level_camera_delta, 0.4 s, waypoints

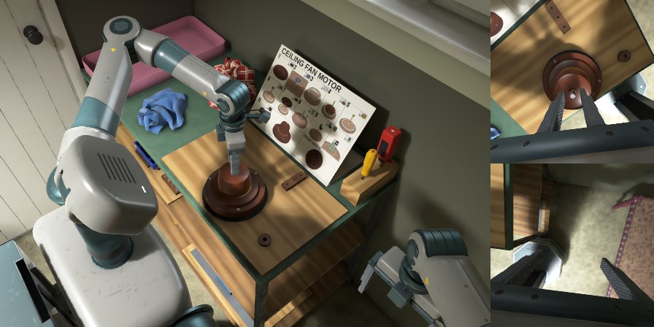R 297 830 302, 0 100 0, 62 0 -79, 128. L -33 918 767, 0 100 0, 17 0 -98, 34. Base. Camera 1075, 0 76 64, 100 0 0

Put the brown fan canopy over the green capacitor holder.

R500500500500500500500 L474433532500500500548
